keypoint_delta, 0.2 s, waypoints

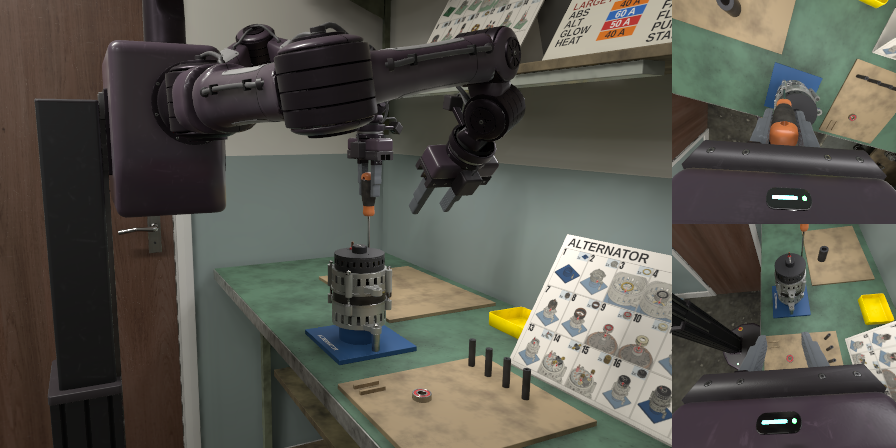R 157 127 927, -29 71 65, 91 0 41, 50. L 77 149 1309, 0 100 1, 59 0 -81, 32. Base. Camera 494, 0 17 99, 100 0 0

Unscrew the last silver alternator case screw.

R500500500501500501501500501 L500504501509499523492499476 B500500500
